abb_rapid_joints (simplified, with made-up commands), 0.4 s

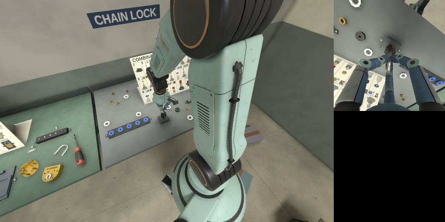R joints 16 8 128 -3 37 -84, 327 -115 121, -3 -6 -100, 34 94 -6, 5, tips 0 -11 147, 10 5 146, -9 5 146. Torso joints 282. Base. Camera 23 159 672, 41 -41 -82, -71 -71 0
MoveAbsJ [16.3,8.5,127.8,-2.6,37.5,-84.5], v10, fine, tool0;
g_MoveTo 5.3;
Set_thumb [0.0,-11.1,147.0];
Set_index [9.7,5.1,145.8];
Set_middle [-8.6,4.8,145.7];
Set_torso [281.5];
Set_base [0.0,0.0,0.0];

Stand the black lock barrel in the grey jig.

MoveAbsJ [16.3,9.8,128.3,-2.7,35.8,-84.3], v30, fine, tool0;
g_MoveTo 4.5;
Set_thumb [0.0,9.7,134.5];
Set_index [-2.3,-9.9,135.8];
Set_middle [1.9,-10.1,136.2];
